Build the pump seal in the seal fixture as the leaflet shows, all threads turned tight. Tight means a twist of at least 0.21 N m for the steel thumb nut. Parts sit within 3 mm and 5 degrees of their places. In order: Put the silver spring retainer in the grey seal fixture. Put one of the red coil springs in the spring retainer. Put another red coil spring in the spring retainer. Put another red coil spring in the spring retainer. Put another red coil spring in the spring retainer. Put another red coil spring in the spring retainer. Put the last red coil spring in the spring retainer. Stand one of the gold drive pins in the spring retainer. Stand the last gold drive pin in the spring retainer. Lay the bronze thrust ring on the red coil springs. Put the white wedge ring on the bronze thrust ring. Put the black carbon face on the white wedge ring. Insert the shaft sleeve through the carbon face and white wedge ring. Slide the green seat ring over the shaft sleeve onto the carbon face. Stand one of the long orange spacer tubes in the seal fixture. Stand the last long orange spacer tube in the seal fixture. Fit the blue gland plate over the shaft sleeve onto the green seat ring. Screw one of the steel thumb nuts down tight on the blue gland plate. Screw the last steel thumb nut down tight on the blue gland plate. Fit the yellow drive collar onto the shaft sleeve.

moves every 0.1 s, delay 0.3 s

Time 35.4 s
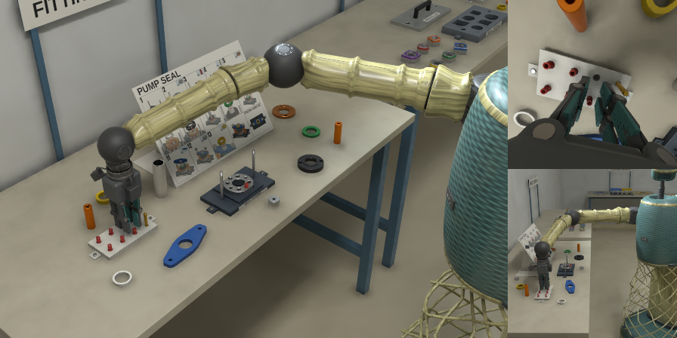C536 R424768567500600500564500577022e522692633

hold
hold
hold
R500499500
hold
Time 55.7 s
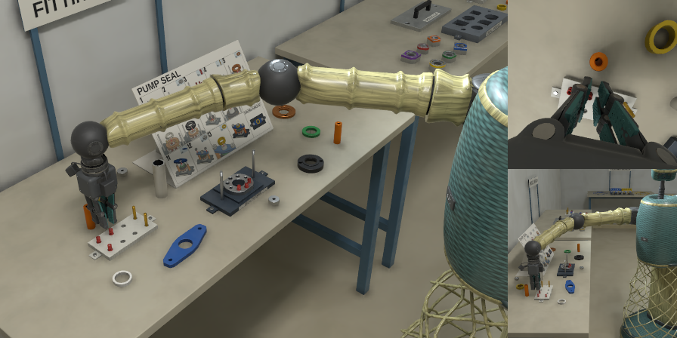C536 R409763567500600500564500577015e518694615

hold
hold
hold
hold
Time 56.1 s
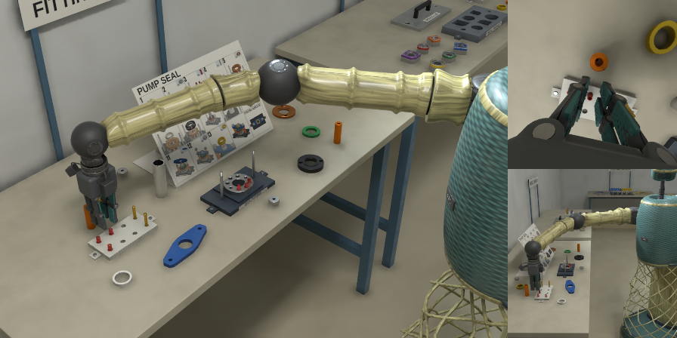C536 R409763566500600500564500577021e518694615

hold
R500504500
R500508501
R500511500
R500511500
R501509500
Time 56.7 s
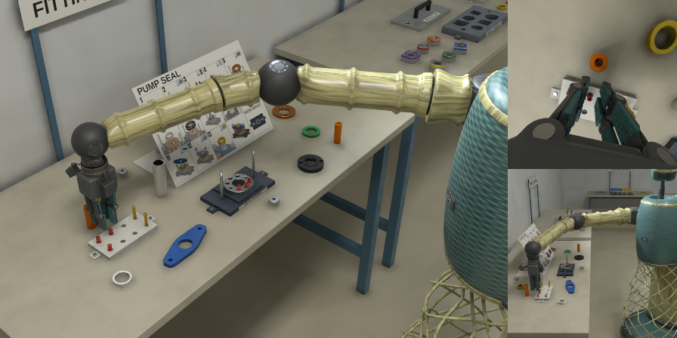C536 R409765567500600500564500577021e518695615

R501505501
hold
hold
R500500499
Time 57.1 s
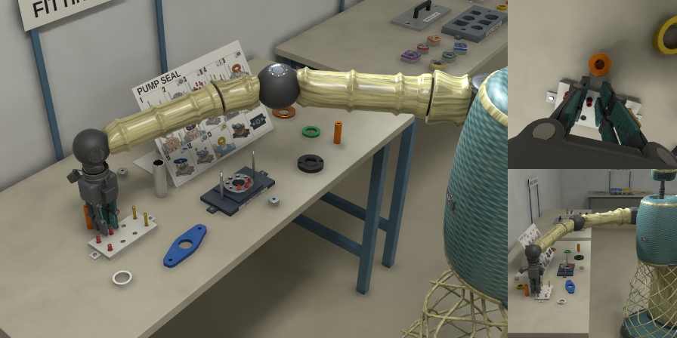C536 R409769567500600500564500577021e518697615

hold
hold
hold
R500499500500500500488
hold
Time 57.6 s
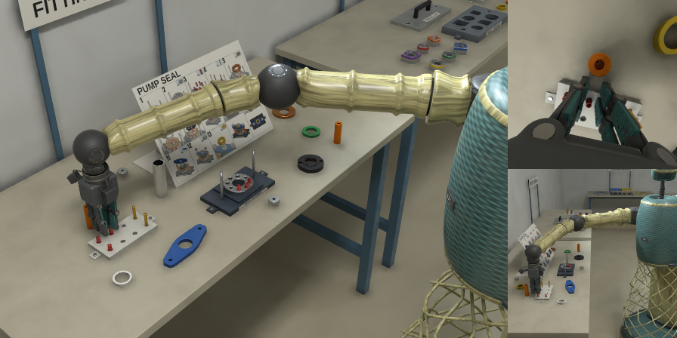C536 R409769567500600500564500577021e518697615

hold
R501500500
hold
R500500500500500500497
hold
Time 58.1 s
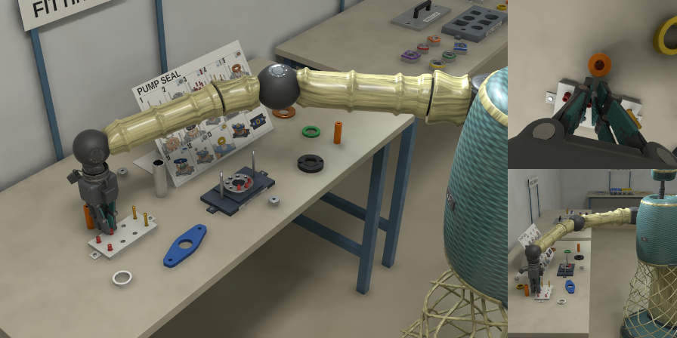C536 R409769567500600500564500577010e518697615

hold
hold
R501494500
R502486500
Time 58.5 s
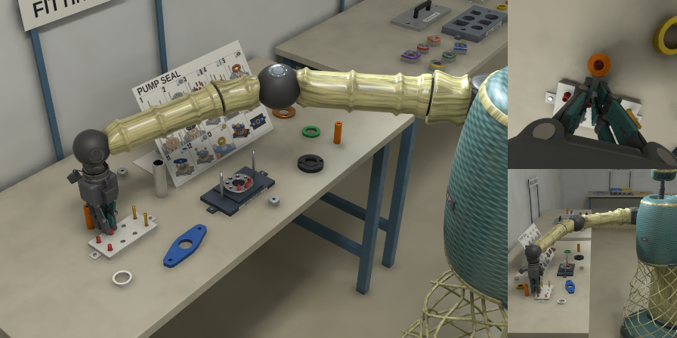C536 R409769567500600500564500577009e518697615

R506477504
R513472508
R525473516
R535478523
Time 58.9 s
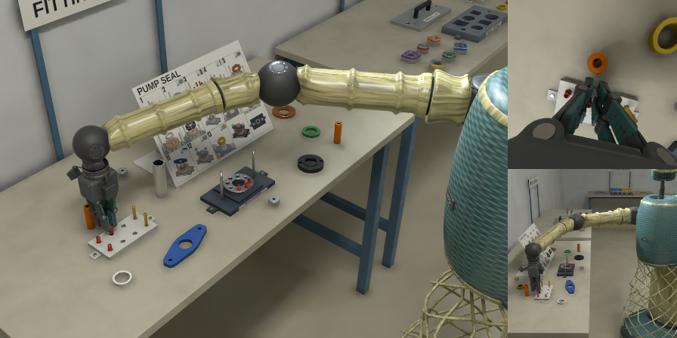C536 R410764568500600500564500577009e519694618

R541483527
R543487528
R545492528
R545493528
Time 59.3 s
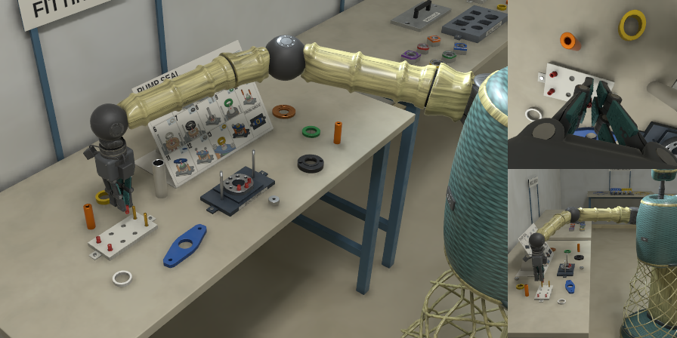C536 R422755575499600500564500577009e523686634

R545496529
R546497529
R546498529
R545499529e532501542
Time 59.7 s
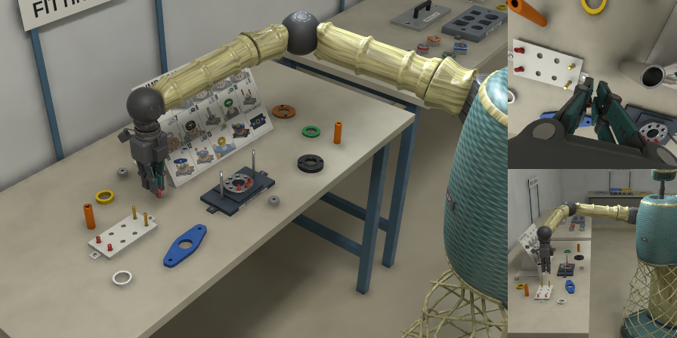C536 R441751588499600500564501577009e534680659

R545501529e533504540
R545504528
R541507526
R536510523
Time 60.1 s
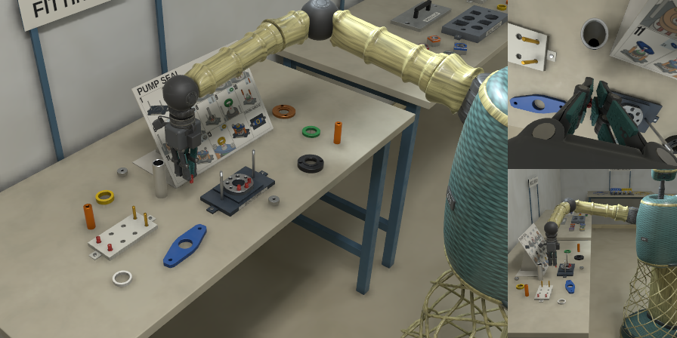C536 R461751601499600500564501577009e548679679

R528515517
R518517511
R508516505
R502511501
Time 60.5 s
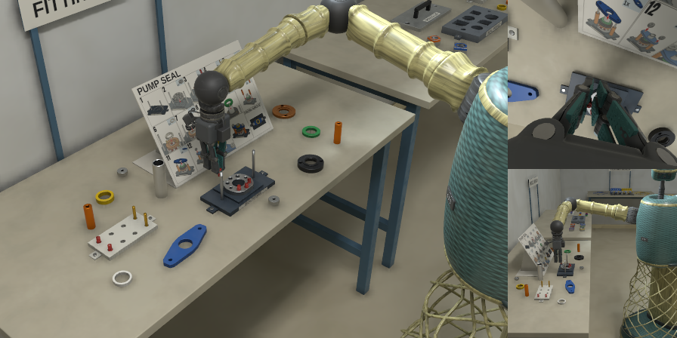C536 R479755613499600500564501577009e564681696

hold
hold
R501499499
hold
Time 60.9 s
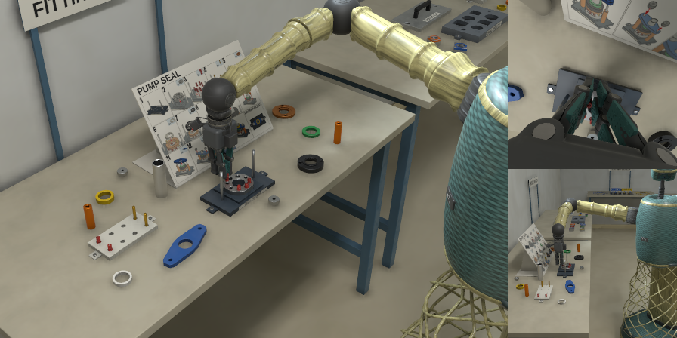C536 R481760614500600500564500577009e566683697

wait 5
R500501499500499499500
R499503499
R499504499
R500504499
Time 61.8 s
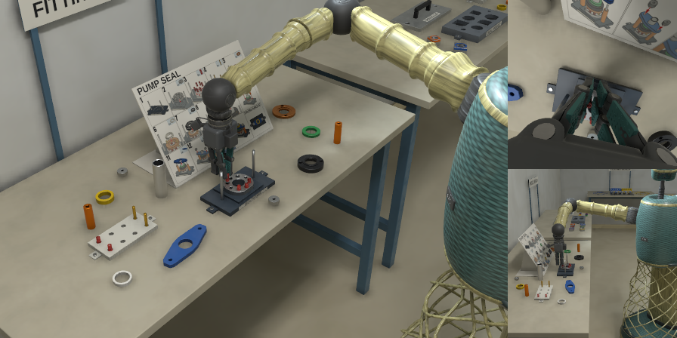C536 R481760614501600500564500577009e565683697

R501504500
R501505500
R500505499
R500504499
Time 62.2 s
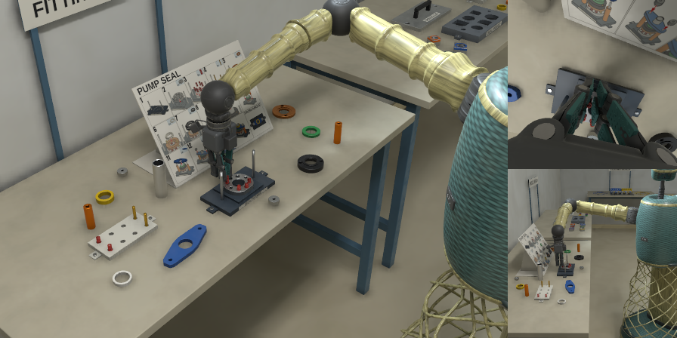C536 R481762614501600500563499577009e565683697

R500504500
R500504500
R500503499
R500502499501500500500
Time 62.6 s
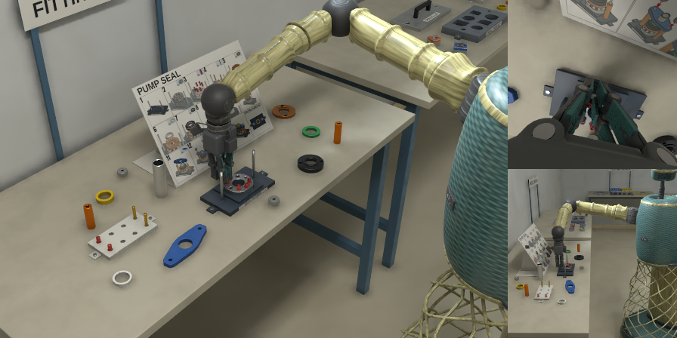C536 R481765614501600500563499577009e565684697

hold
hold
R500500500
hold
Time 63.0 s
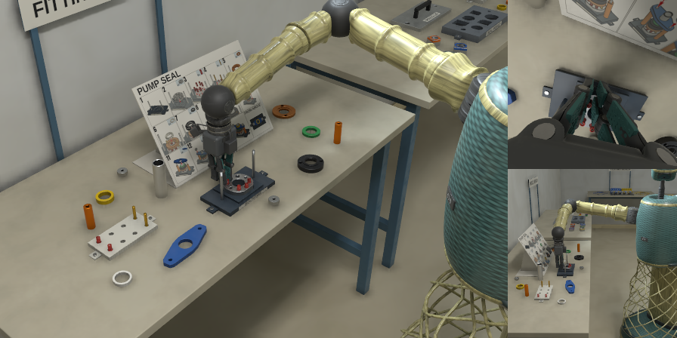C536 R481765614501600501563499577009e564684696

hold
hold
R500500499500500500506
hold
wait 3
